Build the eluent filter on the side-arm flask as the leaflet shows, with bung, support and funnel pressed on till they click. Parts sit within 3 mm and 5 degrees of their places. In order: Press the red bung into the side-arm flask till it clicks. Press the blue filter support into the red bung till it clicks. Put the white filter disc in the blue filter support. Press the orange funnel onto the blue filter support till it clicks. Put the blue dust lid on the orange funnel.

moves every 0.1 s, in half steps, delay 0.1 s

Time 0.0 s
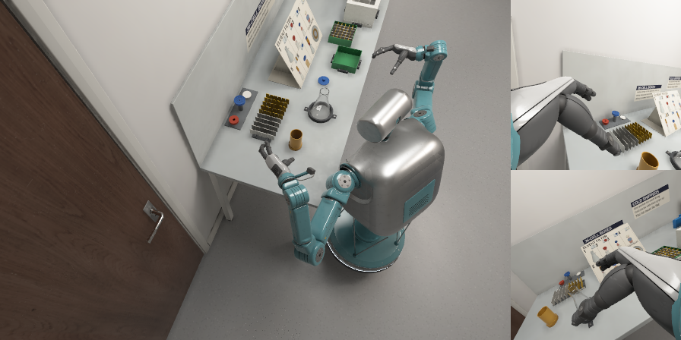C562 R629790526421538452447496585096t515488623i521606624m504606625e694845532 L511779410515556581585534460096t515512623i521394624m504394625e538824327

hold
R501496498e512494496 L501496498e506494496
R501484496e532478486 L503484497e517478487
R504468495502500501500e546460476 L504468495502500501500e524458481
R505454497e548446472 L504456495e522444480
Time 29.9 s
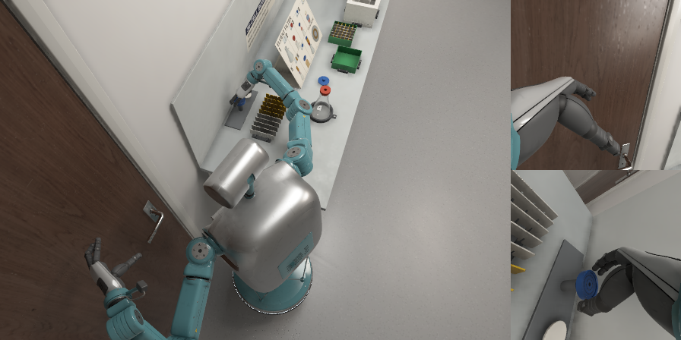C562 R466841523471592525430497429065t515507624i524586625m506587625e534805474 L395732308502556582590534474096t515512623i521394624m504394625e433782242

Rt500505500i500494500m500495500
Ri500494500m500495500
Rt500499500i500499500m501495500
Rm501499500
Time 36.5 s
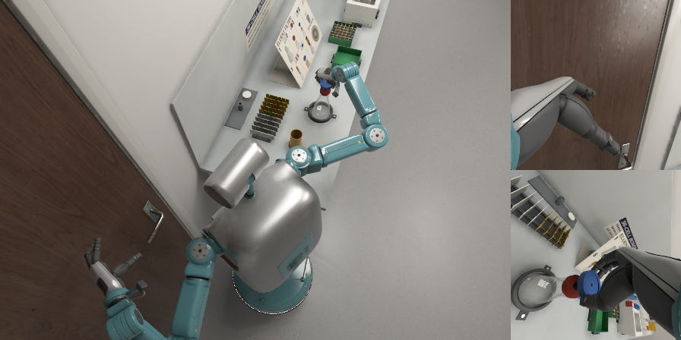C562 R568807515521594527424498565049t515514624i525578625m506578625e601782424 L395732308502556582590534474096t515512623i521394624m504394625e433782242

R501526498
R500524500
R500528500e500510500
R501534503
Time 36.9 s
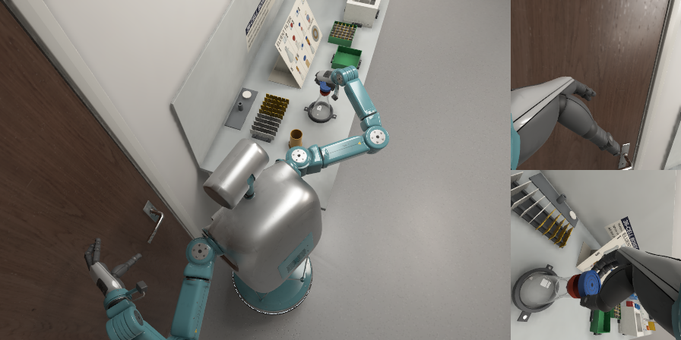C562 R568810515521594528424497565049t514514624i524578625m506578625e601782423 L394733307502556583590534474096t515512623i521394624m504394625e433782242

R503534503
R503532503
R503532503
hold
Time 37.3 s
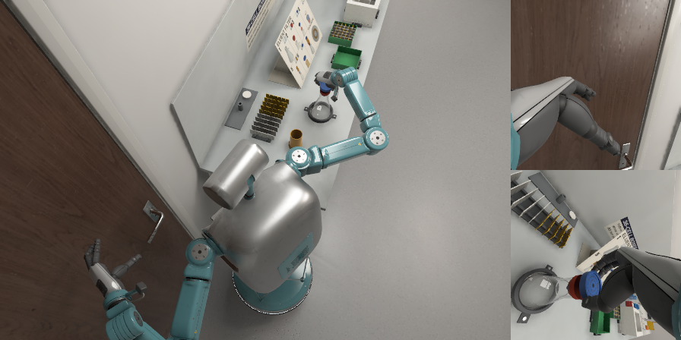C562 R568811515521593529425496566049t511514624i524577625m505578625e601783423 L394733307503556583590534474096t515512623i521394624m504394625e433782242

R505520504
R505508504
R505506504
R504508501
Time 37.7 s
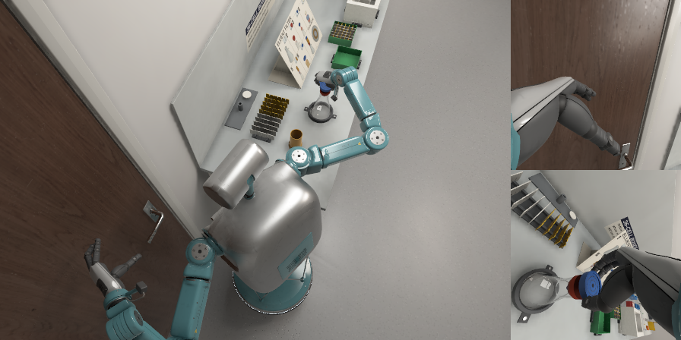C562 R568810515521594528424497565049t511514624i524577625m506578625e601783423 L394733307502556583590534474096t515512623i521394624m504394625e433782242

hold
hold
R502502501
R502494501t507550481m500476491
R502490501
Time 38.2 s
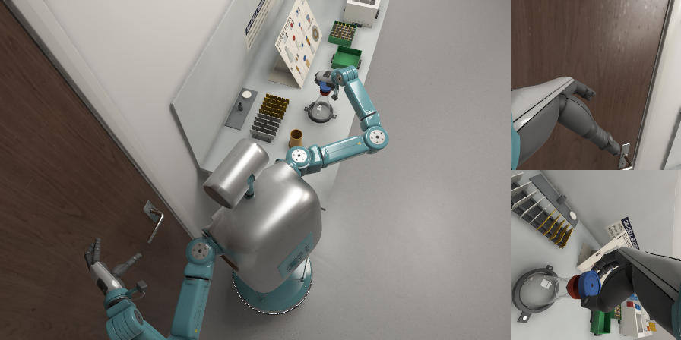C562 R568810515521594528424498565049t513514624i525577625m506578625e601783423 L394733308502556582590534474096t515512623i521394624m504394625e433782242

R502488501
hold
hold
hold
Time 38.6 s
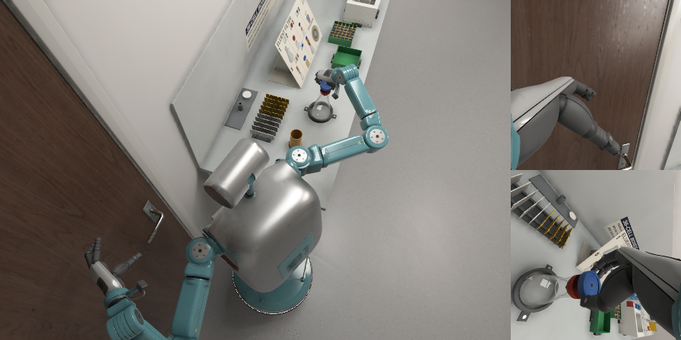C562 R568809515521594527424498565049t514513624i525577625m506578625e601783424 L395732308502557582590534474096t515512623i521394624m504394625e433782242

Rt504551481
hold
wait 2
R501500498
R501502498t503540489i498480496m499481495
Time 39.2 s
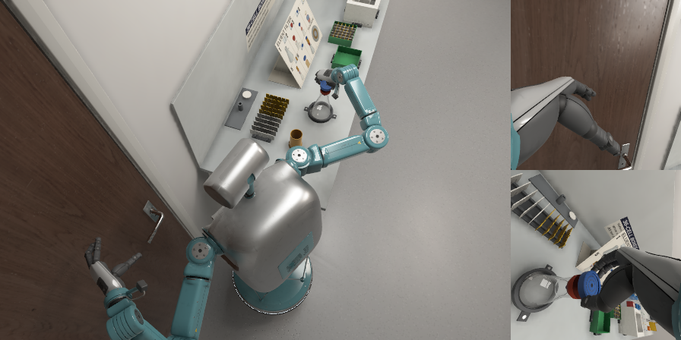C562 R568809515521594527424498565049t513513624i525577625m506578625e601783424 L395732308502557582590534474096t515512623i521394624m504394625e433782242

R501504498t501514499i499493500m500493499
Rt500499500i500501500m500501500
R498500499t500499500i499501500
Rt500499500i500502500m500502500
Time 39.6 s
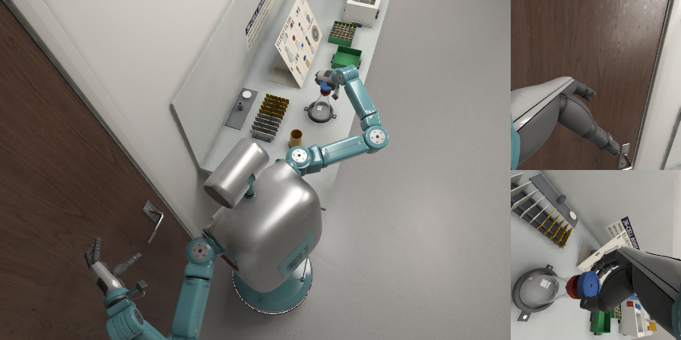C562 R568810515521594528424498565053t513511624i525578625m506579626e601783423 L395732308502556582590534474096t515512623i521394624m504394625e433782242

Rt500499500i500502500m500502500
R500498500t500495499i500505500m500505500
R502490501t501492500i499512500m500510500
R500480500t502493500m500510500
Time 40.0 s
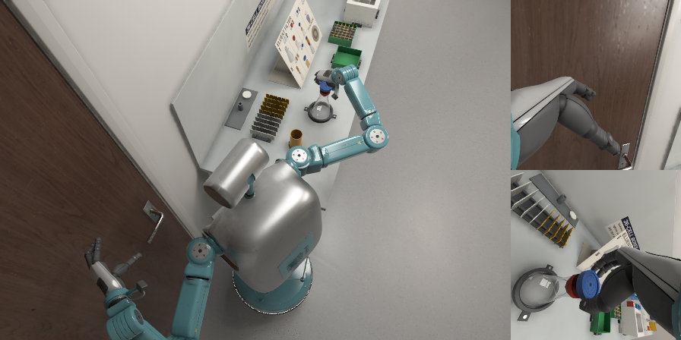C562 R568809515521594527424498565060t513508624i525583625m506583625e601783424 L395732308502556582590534474096t515512623i521394624m504394625e433782242

R500470500t502497501i499505500m500505500
R500464500t501500500i499499500m500500499
R500470500m500499500
R500480500t500501500i500499500m500499500
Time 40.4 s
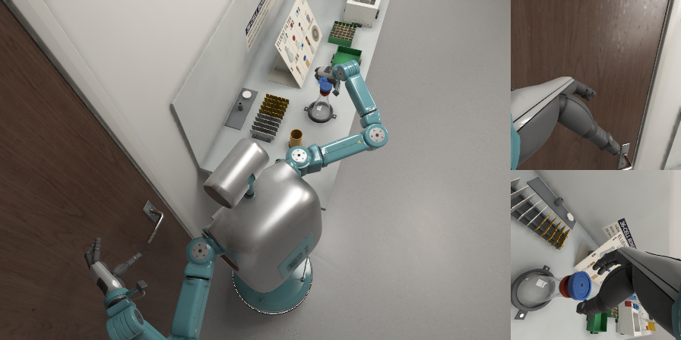C562 R568803515521594527424498565071t515503624i524590626m506590625e600781425 L395732308502556582590534474096t515512623i521394624m504394625e433782242

hold
hold
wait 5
Ri499501500m500499500
Rt501496500i498505500m499487497
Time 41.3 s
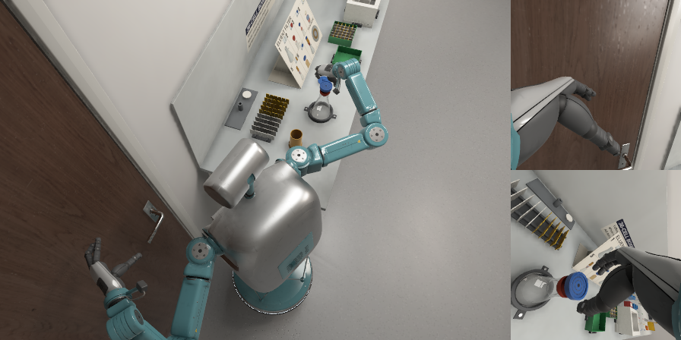C562 R568801515521594527424498565070t515504624i524589626m506589625e600781426 L395732308502556582590534474096t515512623i521394624m504394625e433782242

Rt500491500i495511500m498466481
Rt500486499i493514498m499460463
Rt500488499i494510498m501469459
Rm501487472
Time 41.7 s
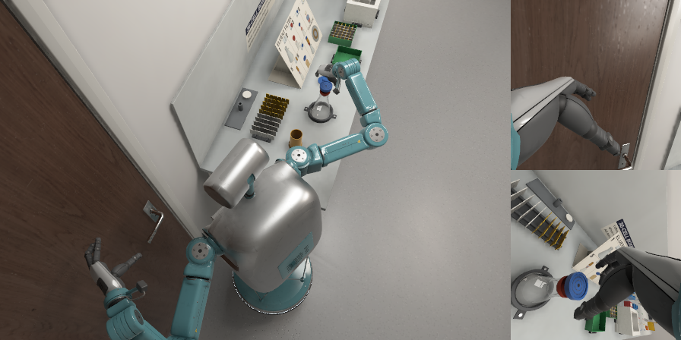C562 R568801515521594527424498565069t515492624i518602625m505551598e600781426 L395732308502556582590534474096t515512623i521394624m504394625e433782242

hold
Rm501499494
Rt500499500m501500495
R486498504498502499500t500510501i499495501
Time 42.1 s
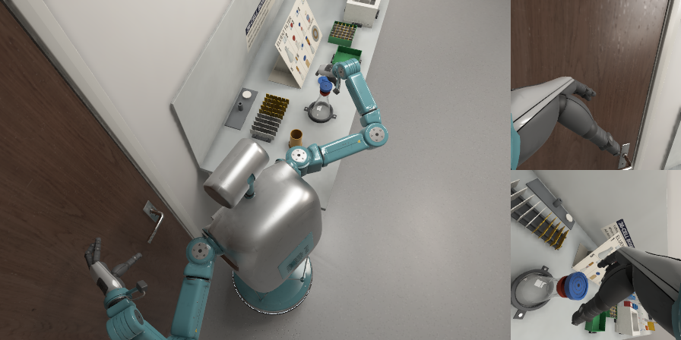C562 R568801515521594527424498565071t515488623i516605624m506543577e600781426 L395732308502556582590534474096t515512623i521394624m504394625e433782242

R465496509496508499500t500515501i499490501
R439496517495514496500t500515499i499488501e483490545
R418496525493520489500t500511493i500487495e471490568
R403500530491524482500t500511487i500487489
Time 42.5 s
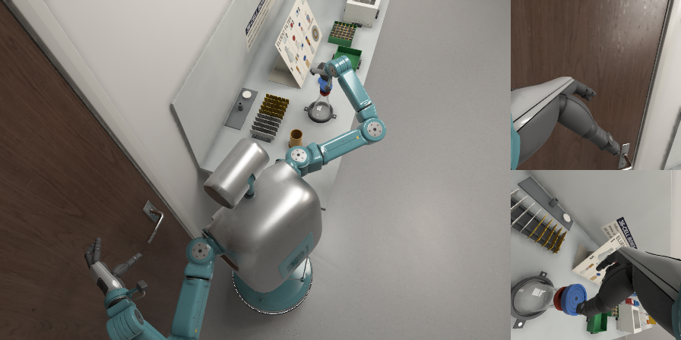C562 R560801517525594523429502571049t515504623i515593625m507543574e598779430 L395732308502556583590534474096t515512623i521394624m504394625e433782242

R393506535491526478500t501509487i501489486
R388514536493528478500t501510498i501490497m500500499
R390522539493530483500t500500498i500501498m499500500
R392530537496530488500t498500496i500500496
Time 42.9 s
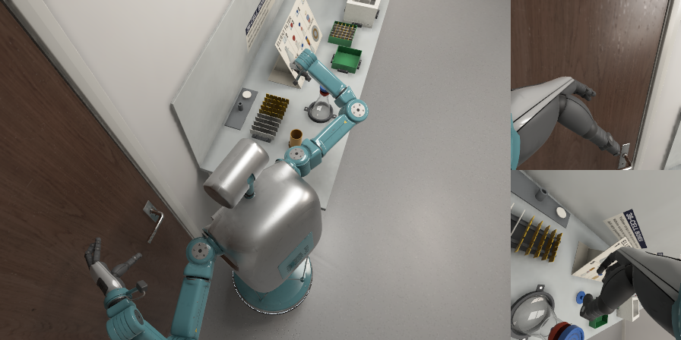C562 R538802524542590510445516582030t516516614i516578615m507543574e585779452 L395732308502556582590534474096t515512623i521394624m504394625e433782242

R394536538498530493500t500498496
R397542537503528499500t500500497
R401548536504524506500e413520544
R406554536506522513500
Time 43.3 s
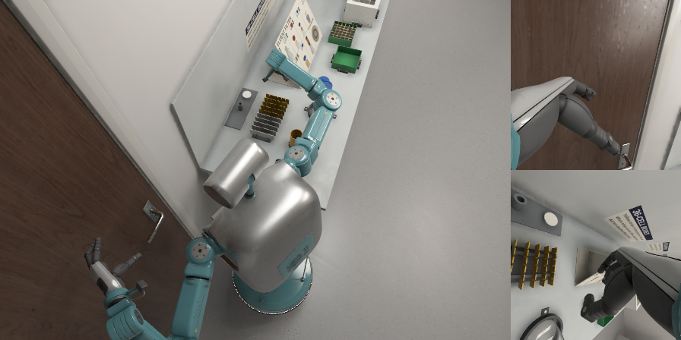C562 R516810531546589500465519592031t515515609i516579609m506543574e562786470 L394733308502556582590534474096t515512623i521394624m504394625e433782242

R410556535508522520500
R411562531507520523500
R414564530508518526500
R417568527509516530500
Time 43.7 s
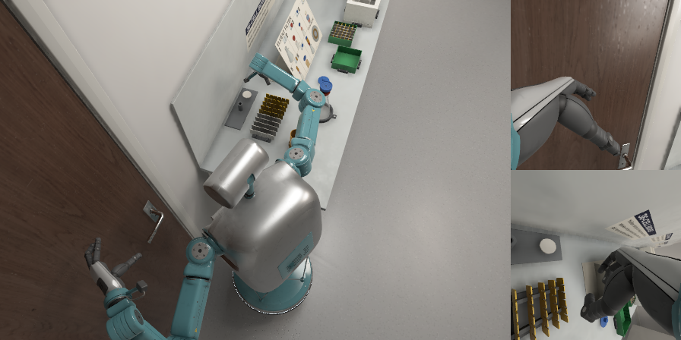C562 R497823538533594497477511597031t515515609i516579609m506543574e547790475 L395732308502556582590534474096t515512623i521394624m504394625e433782242

R421572526508514532500
R427576524506512532500
R434578520505510529500
R447574514504508525500
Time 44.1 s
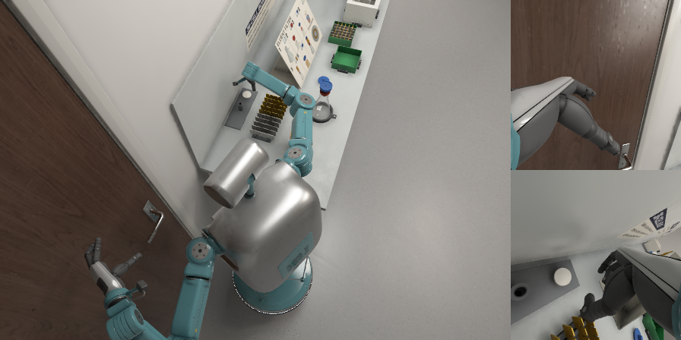C562 R480838542512599499486503599031t515515609i516579609m506543574e538798476 L395732308502556582590534474096t515512623i521394624m504394625e433782242

R465564509502506518500
R482548504501504511500
R493534502
R497520501501500503500
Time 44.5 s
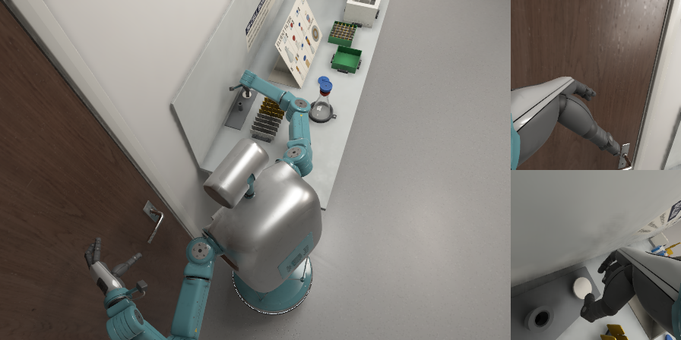C562 R473850544501600499490501600031t515515609i516579609m506543574e533804475 L395732308502556582590534474096t515512623i521394624m504394625e433782242

R500512500
hold
hold
R500500500
hold
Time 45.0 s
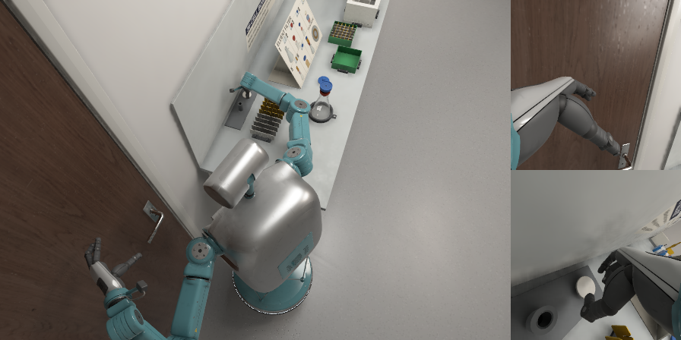C562 R473852544500600500490500600031t515515609i516579609m506543574e533805474 L395732308502556582590534474096t515512623i521394624m504394625e433782242

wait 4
R502508501
R502516501
R502524501
R501526498
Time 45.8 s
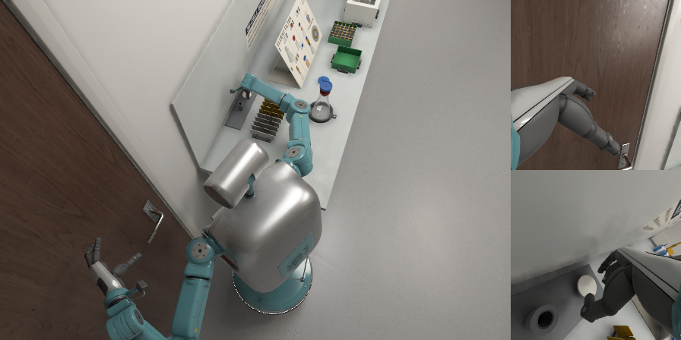C562 R473854544500600500490500599031t515515609i516579609m506543574e533806474 L395732308502556582590534474096t515512623i521394624m504394625e433782242

R501524498
R500518500
R500512500e498498499
R500508500e499496502
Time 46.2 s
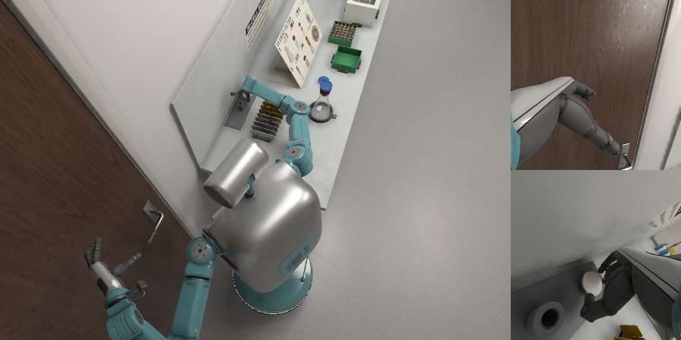C562 R473859544500600500490500600031t515515609i516579609m506543574e533808474 L395732308502556582590534474096t515512623i521394624m504394625e433782242

hold
hold
hold
Rt501502498i501498498
Rt501504498i501495498
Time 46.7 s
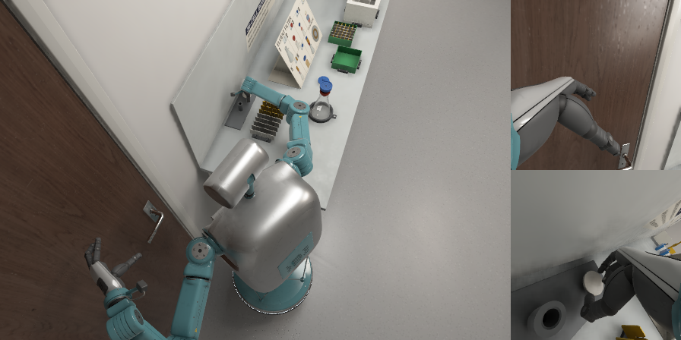C562 R473860544500600500490500599031t515515608i516579609m506543574e533807474 L395732308502556582590534474096t515512623i521394624m504394625e433782242

Rt501504498
Rt500505499i500495500
Rt500504500i500495500
Rt500499500i500499500
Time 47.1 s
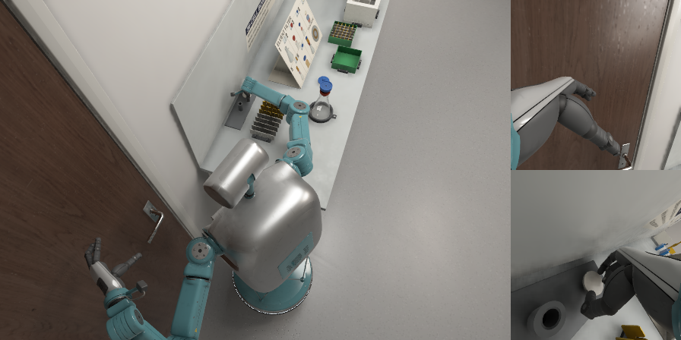C562 R473859544500600500490500599025t516519606i516574608m506543574e533807474 L395732308502556582590534474096t515512623i521394624m504394625e433782242

Rt500501500i500497499m501500499
Rt500503499m501500497
hold
Rt501504499i501496499m500500497
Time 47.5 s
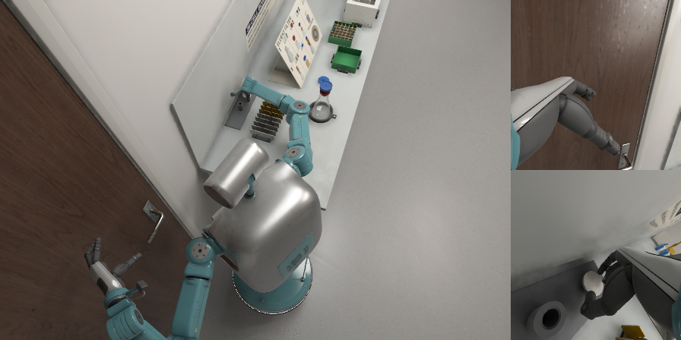C562 R473859544500600500490500600025t516519607i516574608m506543572e533807474 L395732308502556582590534474096t515512623i521394624m504394625e433782242

Rm500500497
Rt500504499m500500497
Rm500500497
hold
R500492500m500500497
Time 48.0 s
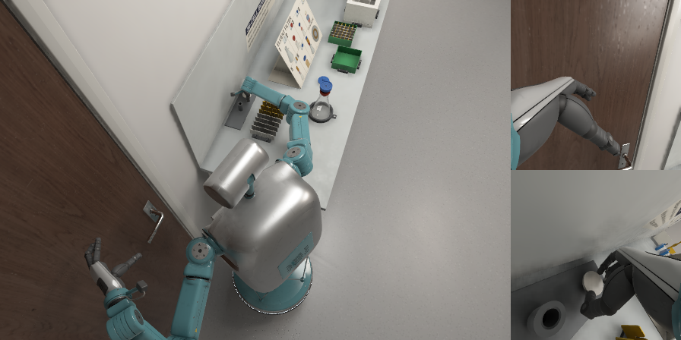C562 R473859544500600500490500600025t516519607i517574608m507544568e533807474 L395732308502556582590534474096t515512623i521394624m504394625e433782242

R500476500
R504454499
R516436497500496500500m500501499
R532424494500494500500
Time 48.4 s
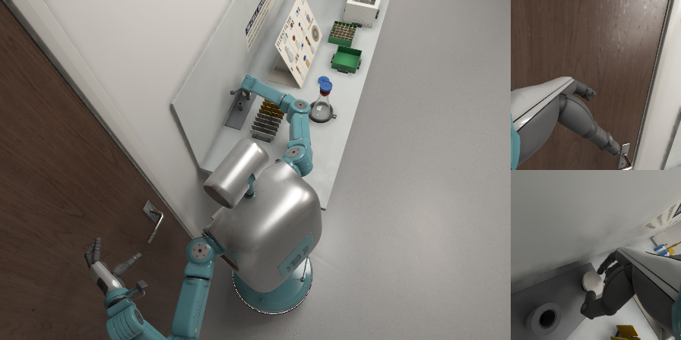C562 R473855544500600500490500599025t516519607i517574608m507544565e534806474 L395732308502556582590534474096t515512623i521394624m504394625e433782242

R547414491500494500500
R560412486500494500500
R566412485500492500500
R571416484498492499500
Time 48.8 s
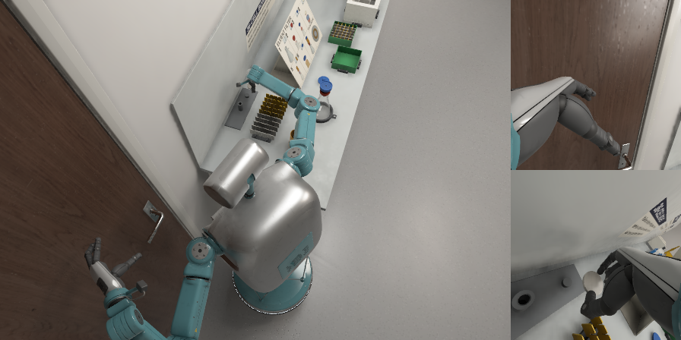C562 R482838542500600500486500599025t516519607i517574608m507544565e545799474 L395732308502556582590534474096t515512623i521394624m504394625e433782242

R575420483498490499500
R576422481500490500500
R579426478500488500500
R582428477498486499500
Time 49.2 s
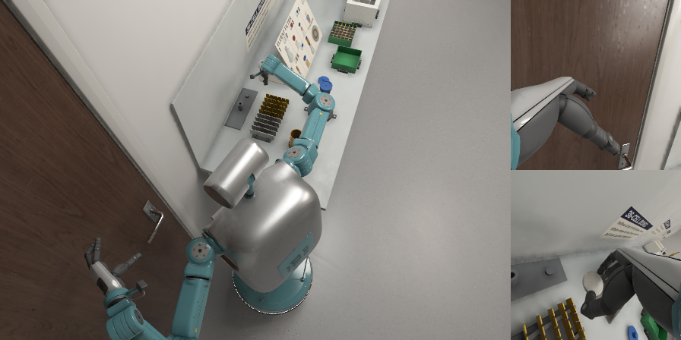C562 R498821539500600501479499598025t516519607i517574608m507544565e559792471 L395732308502556582590534474096t515512623i521394624m504394625e433782242

R584432476498484499500
R587434475500484500500
R589440473500482500500
R593446470498478499500
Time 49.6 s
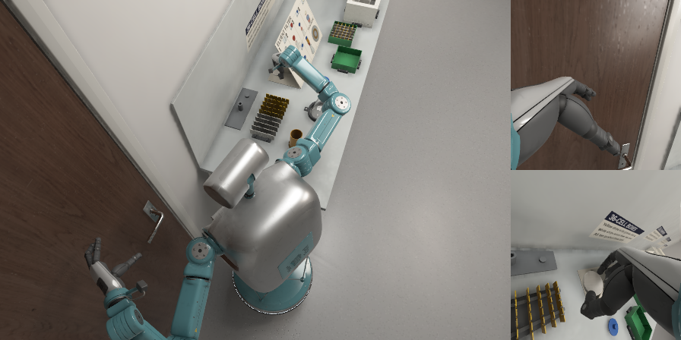C562 R515806534500600501468499595025t516519607i517574608m507544565e572784464 L395732308502556582590534474096t515512623i521394624m504394625e433782242

R593450468498476499500
R596458465500474500500e550472447
R601468465500470500500e546480446
R603482463498466499500
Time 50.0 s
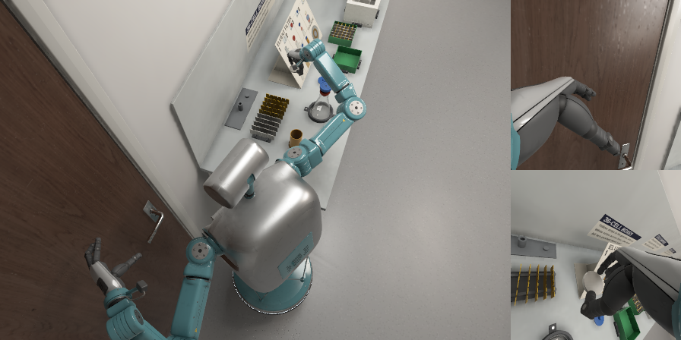C562 R535796528500600500453500588025t516519607i517574608m507544565e584777453 L395733308502556583590534474096t515512623i521394624m504394625e433782242

R604494461498464499500
R598510461500464500500
R589524467500466500500
R574532474500470500500
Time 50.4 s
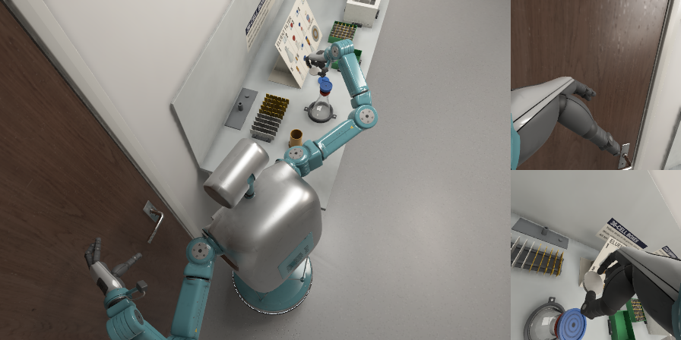C562 R556794520500600500433500574025t516519607i517574608m507544565e592775441 L395732308502556583590534474096t515512623i521394624m504394625e433782242

R553536482498478499500
R532534488499486497500
R515528494501492498500
R504520499
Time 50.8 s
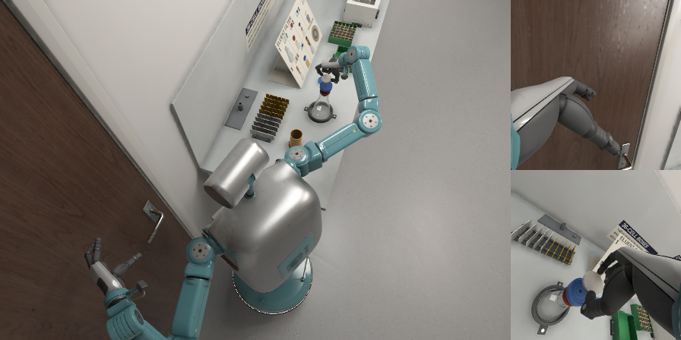C562 R568801516500600500421500562025t516519607i517574608m507544565e595776437 L395732308502556582590534474096t515512623i521394624m504394625e433782242

R500512500
hold
hold
hold
